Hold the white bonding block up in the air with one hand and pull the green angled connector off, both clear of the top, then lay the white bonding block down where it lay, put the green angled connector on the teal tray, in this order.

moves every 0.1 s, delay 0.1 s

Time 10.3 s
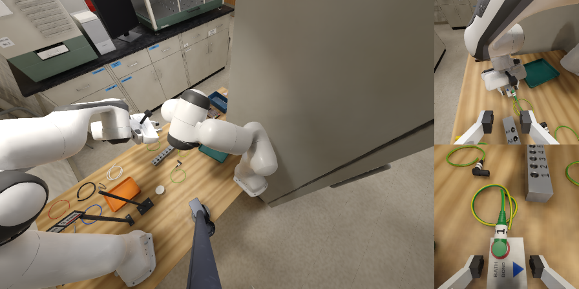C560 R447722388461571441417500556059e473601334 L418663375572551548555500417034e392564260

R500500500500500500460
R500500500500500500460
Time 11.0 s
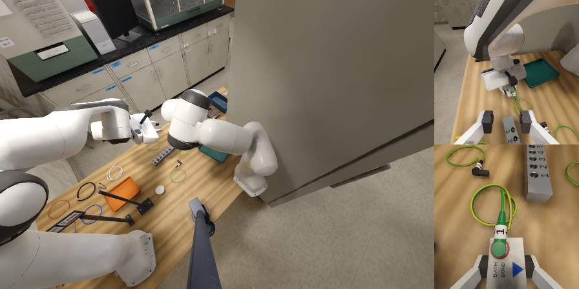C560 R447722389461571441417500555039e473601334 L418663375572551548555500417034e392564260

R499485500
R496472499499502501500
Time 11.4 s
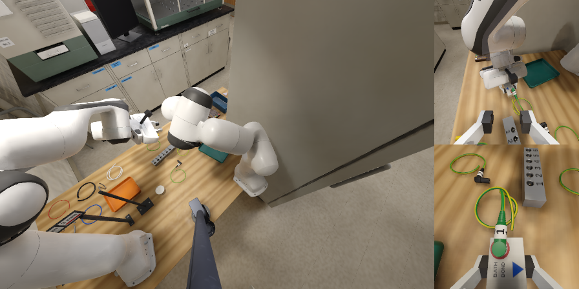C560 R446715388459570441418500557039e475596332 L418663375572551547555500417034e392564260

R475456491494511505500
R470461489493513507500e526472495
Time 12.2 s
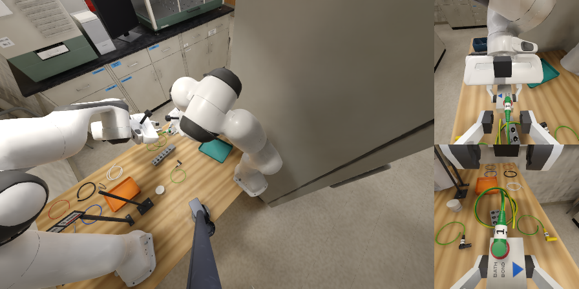C560 R426686381431552450441500581039e494576326 L418663375572551547555500417034e392564260

hold
hold
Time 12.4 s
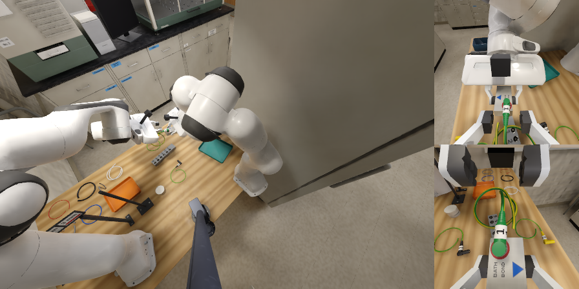C560 R424684381428550452444500583039e495575326 L418663375572551548555500417034e392564260

hold
L503506502
L506513504
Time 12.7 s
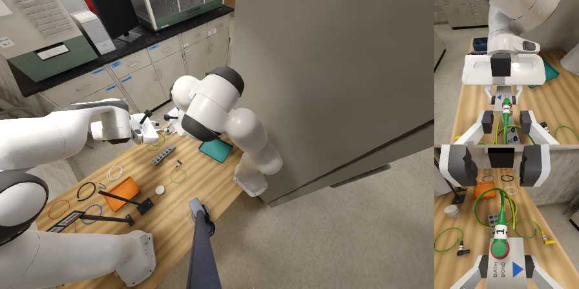C560 R424684381428550452444500583039e495575326 L418663375572551548555500417034e392564260

L510521506
L512524508500500500496
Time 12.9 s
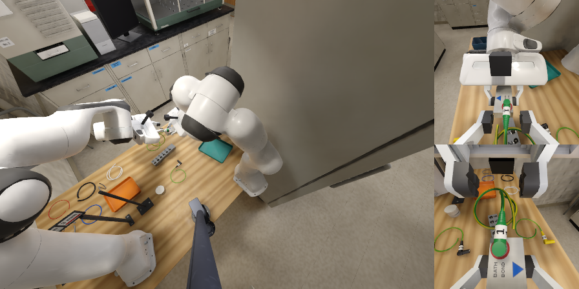C560 R424684381428550452444500583039e495575326 L420666376572551547555500417034e392565263

L511522507
L506515504
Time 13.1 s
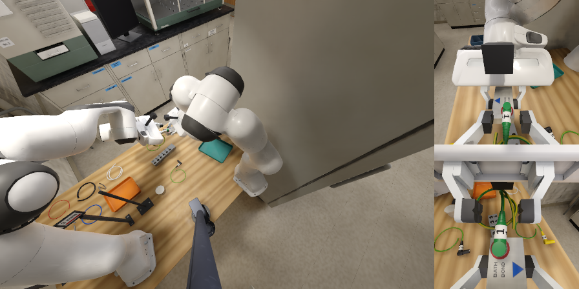C560 R424684381428550452444500583039e495575326 L422671377572551547555500417031e392567267

L503509502
L502507501500499500500
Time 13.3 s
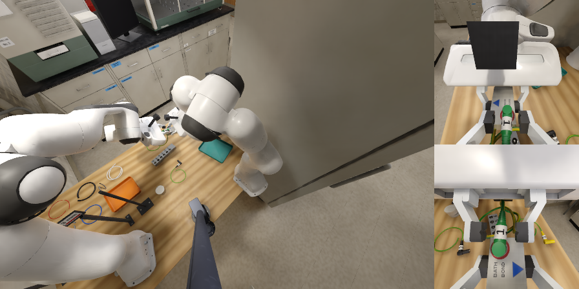C560 R424684381428550452444500583039e495575326 L424675378572551547555500417030e392569270

R499499499 L502503501
L501501500500500500500
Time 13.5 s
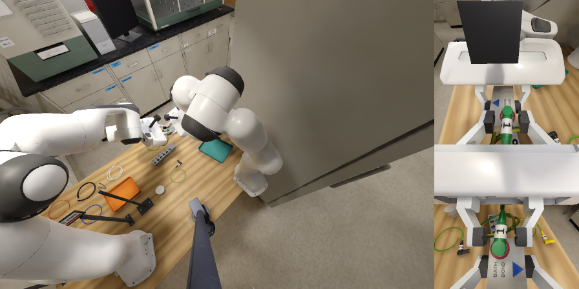C560 R424684381428550452444500583039e495575326 L424676379571551547555500417030e392569271

hold
L501501500500500500470
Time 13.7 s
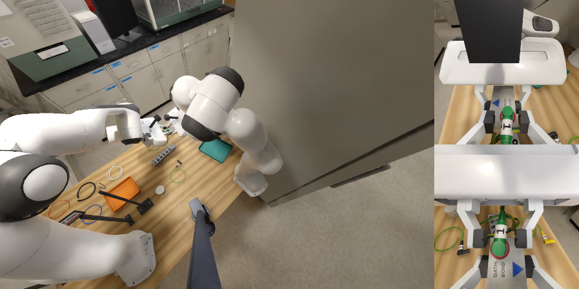C560 R424684381428550452444500583039e495575326 L424676379571552548556500417030e392569271

hold
hold
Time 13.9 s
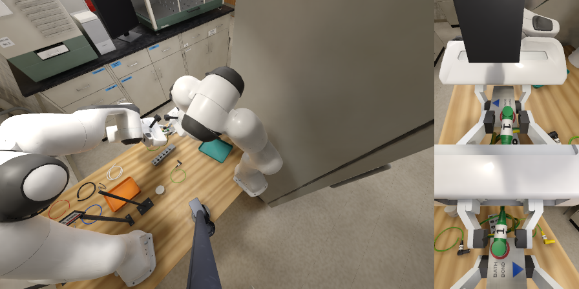C560 R424684381428550452444500583039e495575326 L424676379571552548556500417027e392569271

hold
hold
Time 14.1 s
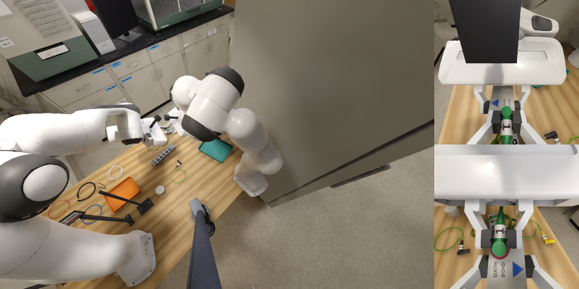C560 R424684381428550452444500583039e495575326 L424676378571552548556500417013e392569271

hold
L501500501
L502495502
L503490502
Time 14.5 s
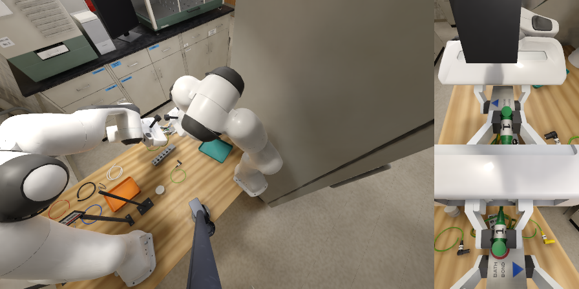C560 R424684381428550452444500583039e495575326 L424676378571552548556500417013e392569271

L504485503
L505480504
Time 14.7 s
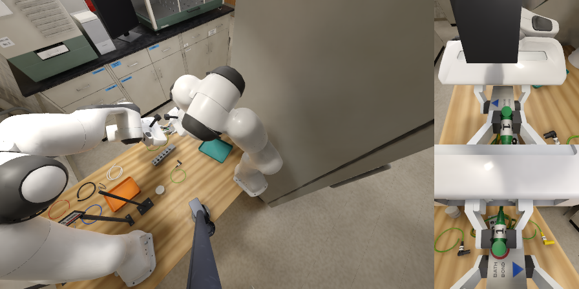C560 R424683381428549451444500583039e495575326 L424675379570553547556500417013e392569271

L506478504
R499502499 L503485502
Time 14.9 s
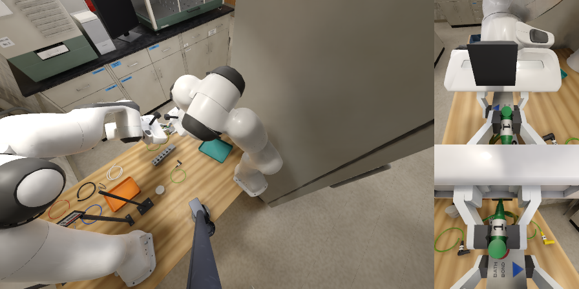C560 R424684381428550451444500583039e495575326 L426670380571552548556500417013e393568269

L501494501
hold
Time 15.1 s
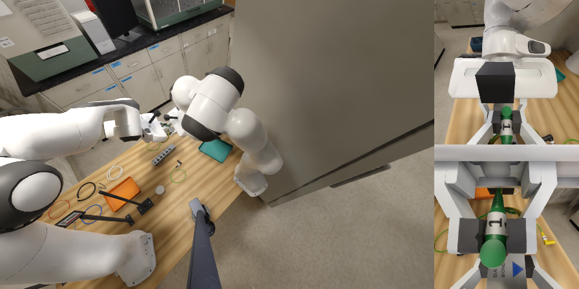C560 R424684381428550451444500583039e495575326 L426668380571552548556500417013e393567267

L500500500
hold
R501500501
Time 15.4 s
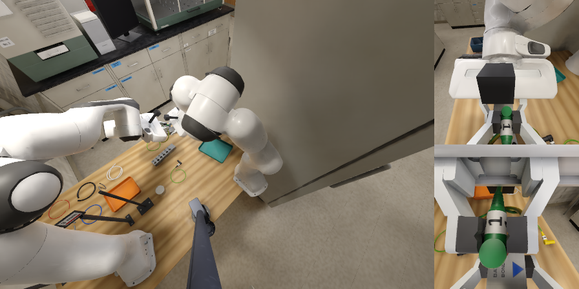C560 R424684381428550452444500583039e495575326 L426668380571552548556500417013e393567267

R504501503
R510503507
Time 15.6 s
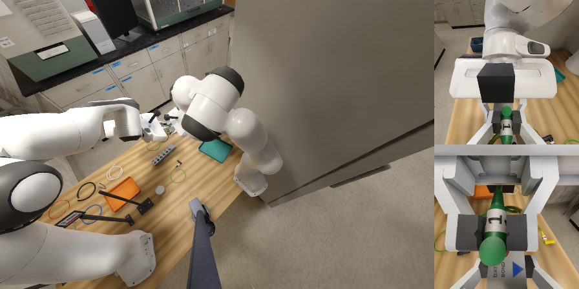C560 R424684381428550452444500583039e495575326 L426668380571552548556500417013e393567267

R519507512
R528513516501499499500
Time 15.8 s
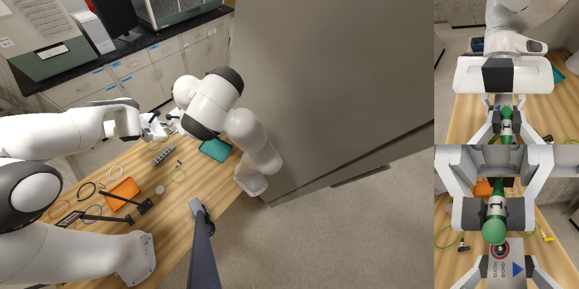C560 R427685383428550452444500583039e495575327 L426668380571552548556500417013e393567267

R532521515504495495500
R532528510506491492500
